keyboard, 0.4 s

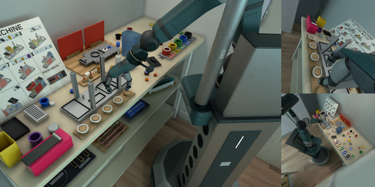R -53 557 646, 0 100 0, -99 0 -13, 52, tips 15 13 124, 24 80 126, 6 80 126. Base. Camera 1471, 4 66 75, 100 -7 0

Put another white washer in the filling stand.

> a3 f15 s5
